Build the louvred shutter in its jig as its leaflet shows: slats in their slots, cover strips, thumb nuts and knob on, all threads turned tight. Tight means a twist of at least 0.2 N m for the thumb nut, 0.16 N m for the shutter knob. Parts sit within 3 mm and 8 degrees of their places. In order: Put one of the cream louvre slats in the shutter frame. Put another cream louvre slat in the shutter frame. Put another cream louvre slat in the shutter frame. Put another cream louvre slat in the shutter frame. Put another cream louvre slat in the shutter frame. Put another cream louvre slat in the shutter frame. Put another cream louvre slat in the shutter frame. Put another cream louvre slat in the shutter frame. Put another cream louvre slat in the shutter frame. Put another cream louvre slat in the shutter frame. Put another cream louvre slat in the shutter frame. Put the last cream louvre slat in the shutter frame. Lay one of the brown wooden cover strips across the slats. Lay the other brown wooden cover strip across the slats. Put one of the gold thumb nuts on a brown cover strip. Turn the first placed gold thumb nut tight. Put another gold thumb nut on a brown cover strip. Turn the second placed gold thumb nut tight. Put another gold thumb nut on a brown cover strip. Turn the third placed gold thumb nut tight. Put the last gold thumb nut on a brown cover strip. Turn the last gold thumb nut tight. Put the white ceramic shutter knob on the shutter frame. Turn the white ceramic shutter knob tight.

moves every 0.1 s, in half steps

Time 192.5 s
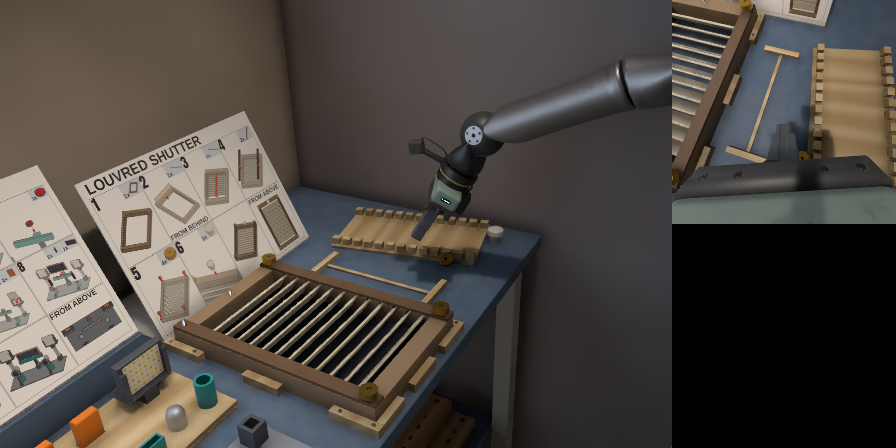C527 R530646522452588508516500599000e627562466

R522508500499434470500
R523506501502430468500
R525506502507430468500
R525508505510430471500
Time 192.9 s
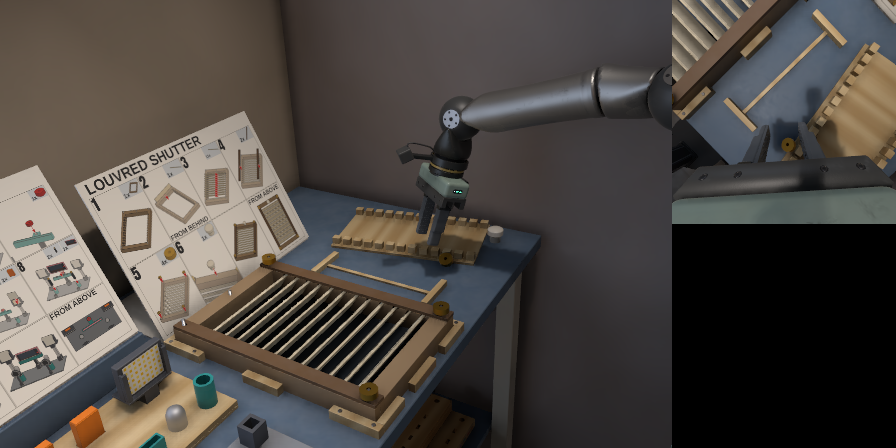C527 R536647522475596491464499593040e619570471

R524508507515430471500e457514507
R523508509519430472500e464506502
R520506509521430476500
R519506511525430478500
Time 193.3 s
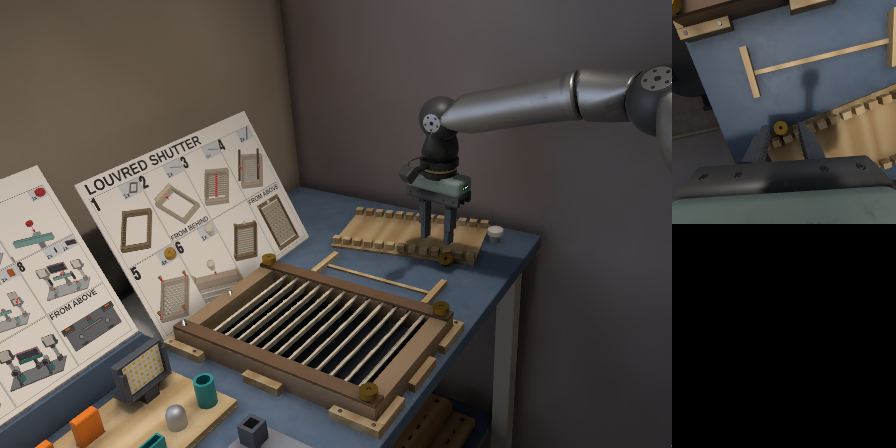C527 R540649524498600498421500561040e612572471

R521516512520448485500
R521526512509474494500
R518524510503492499500
R509514504
